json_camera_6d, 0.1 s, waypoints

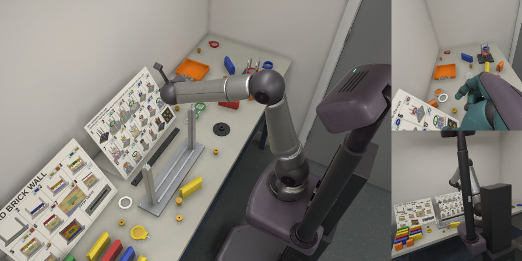R -115 -180 1399, -51 8 86, 71 -52 47, 32, tips 15 14 124, 15 79 126, 6 43 75, -10 40 66, -21 39 60. Base. Camera 1258, 0 -65 -76
{"arm": {"position": [-0.115, -0.180, 1.399], "rotation": [-0.481, -0.852, -0.207, 0.714, -0.518, 0.472], "gripper": 0.032, "thumb": [0.015, 0.014, 0.124], "index": [0.015, 0.079, 0.126], "middle": [0.006, 0.043, 0.075], "ring": [-0.010, 0.040, 0.066], "little": [-0.021, 0.039, 0.060]}, "base": [0.000, 0.000, 0.000]}

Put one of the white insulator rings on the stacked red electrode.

{"arm": {"position": [-0.185, -0.073, 1.294], "rotation": [-0.366, -0.919, -0.149, 0.845, -0.395, 0.360], "gripper": 0.032, "thumb": [0.015, 0.015, 0.124], "index": [0.015, 0.079, 0.126], "middle": [0.006, 0.043, 0.075], "ring": [-0.010, 0.040, 0.066], "little": [-0.021, 0.039, 0.060]}, "base": [0.000, 0.000, 0.000]}
